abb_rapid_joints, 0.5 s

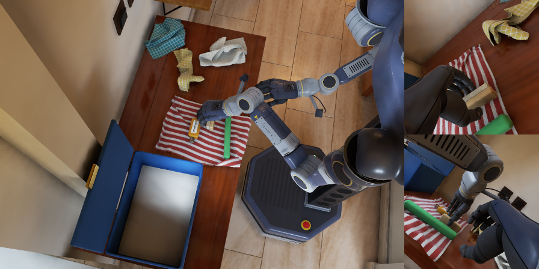R joints -31 -49 -9 121 72 21 -74, 310 -75 99, 61 19 -77, 73 23 64, 44, tips 15 18 124, 21 76 125, 4 76 125, -13 77 122, -28 79 109. L joints -50 16 15 89 -26 -74 38, 467 -16 30, 0 0 -100, -100 -4 0, 33, tips 15 -23 124, 21 -71 125, 4 -71 125, -12 -72 122, -28 -74 109. Torso joints 620. Base. Camera 402 538 1233, 7 -37 -93, -97 -23 2
T_ROB_R: MoveAbsJ [-31.3,-49.2,-8.6,120.8,72.5,21.2,-73.7], vmax, fine, tool0;
T_ROB_R: g_MoveTo 43.8;
T_ROB_R: Set_thumb [14.8,17.5,124.4];
T_ROB_R: Set_index [21.3,76.2,125.4];
T_ROB_R: Set_middle [4.1,76.5,125.2];
T_ROB_R: Set_ring [-12.8,77.1,121.9];
T_ROB_R: Set_little [-27.5,78.7,109.1];
T_ROB_L: MoveAbsJ [-50.2,15.8,14.8,88.6,-26.3,-73.9,37.6], vmax, fine, tool0;
T_ROB_L: g_MoveTo 33.3;
T_ROB_L: Set_thumb [15.4,-22.7,124.4];
T_ROB_L: Set_index [20.8,-71.2,125.0];
T_ROB_L: Set_middle [4.4,-70.7,124.8];
T_ROB_L: Set_ring [-12.4,-72.3,121.9];
T_ROB_L: Set_little [-27.8,-73.7,109.5];
Set_torso [619.6];
Set_base [0.0,0.0,0.0];

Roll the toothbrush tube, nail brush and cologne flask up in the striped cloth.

T_ROB_R: g_MoveTo 44.0;
T_ROB_R: Set_thumb [14.9,17.3,124.4];
T_ROB_R: Set_index [21.3,76.3,125.4];
T_ROB_R: Set_middle [4.1,76.2,125.1];
T_ROB_R: Set_ring [-12.9,77.2,121.9];
T_ROB_R: Set_little [-27.5,78.9,109.1];
T_ROB_L: g_MoveTo 23.7;
T_ROB_L: Set_thumb [15.4,-28.8,124.4];
T_ROB_L: Set_index [20.8,-67.2,125.0];
T_ROB_L: Set_middle [4.4,-66.7,124.8];
T_ROB_L: Set_ring [-12.4,-64.9,121.9];
T_ROB_L: Set_little [-27.8,-67.7,109.5];
Set_base [-0.1,0.0,0.0];
